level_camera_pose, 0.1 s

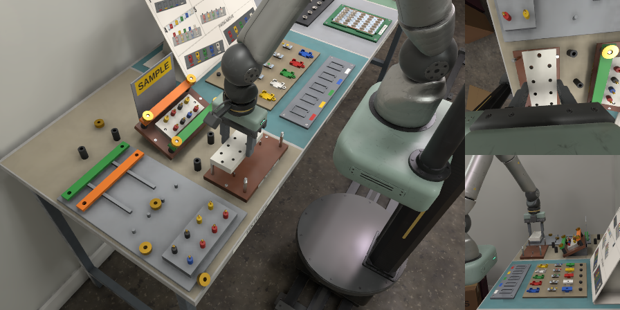R 22 660 583, -1 100 0, -83 -1 55, 56. Base. Camera 755, 1 77 64, 100 -2 0
R505665396499600500417499555056 B500500500

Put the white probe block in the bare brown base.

R512670401500600500417500555046
